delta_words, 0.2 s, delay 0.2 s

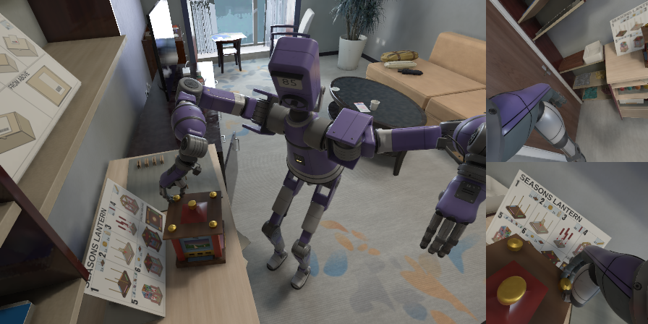R -268 684 646, 4 100 1, -98 4 -19, 17, tips 8 31 123, 24 63 125, 6 63 124, -10 43 56. L 426 525 372, 0 100 0, 66 0 75, 96, tips 15 12 123, 21 -106 124, 4 -106 125, -13 -107 122. Base. Camera 893, -3 63 77, 100 4 0

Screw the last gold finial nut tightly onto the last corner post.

R near 2 tipaway 0 open 7t500495500i500505500m501506500r499499500 L right 0 B500500500
